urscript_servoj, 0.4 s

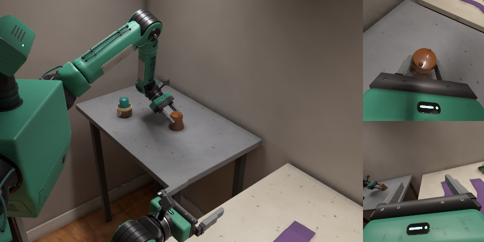R joints 23 34 -11 129 -116 49 0, 571 -146 1082, 66 75 -7, 74 -66 -11, 110. L joints 123 33 132 105 93 76 -160, 458 582 868, 69 -40 -60, -50 -87 1, 57. Torso joints 586. Base. Camera 558 -804 1709, -5 85 -52, 100 6 1
servoj([0.3968, 0.5952, -0.1853, 2.2556, -2.0265, 0.8568, -0.0041]) # right
rq_move(0) # right
servoj([2.1513, 0.5768, 2.3124, 1.8263, 1.6256, 1.3282, -2.7939]) # left
rq_move(123) # left
set_torso([0.586])
set_base([0.000, 0.000, 0.0000])

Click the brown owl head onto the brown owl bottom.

servoj([0.3979, 0.5953, -0.1850, 2.2562, -2.0266, 0.8578, -0.0028]) # right
servoj([2.2426, 0.5314, 2.2600, 1.9099, 1.7159, 1.2666, -2.7295]) # left
rq_move(146) # left
